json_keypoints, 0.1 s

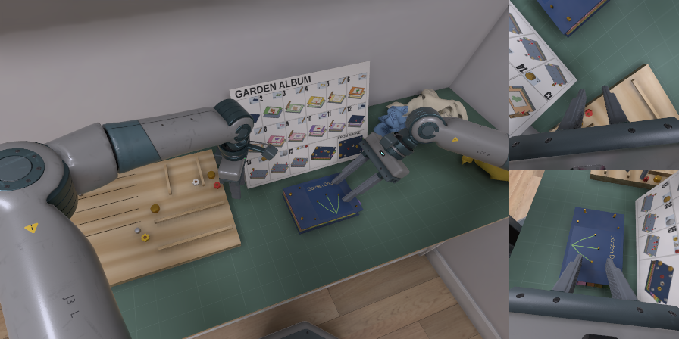R 518 -228 860, 0 57 -82, 100 0 0, 50. L 606 55 874, 0 -1 -100, -87 49 -1, 36. Base. Camera 223 143 1522, 54 -19 -82, -32 -95 1
{"right": {"points": [517.7, -297.4, 958.5, 482.8, -228.3, 860.3, 552.6, -228.5, 860.2]}, "left": {"points": [605.8, 56.3, 993.6, 581.3, 68.4, 873.5, 630.1, 41.2, 873.8]}, "base": [0.0, 0.0, 0.000]}

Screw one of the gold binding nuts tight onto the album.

{"right": {"points": [517.8, -295.9, 951.0, 483.0, -226.7, 853.0, 552.8, -226.8, 852.9]}, "left": {"points": [667.2, 95.2, 990.6, 642.8, 107.5, 870.4, 692.6, 82.2, 870.7]}}
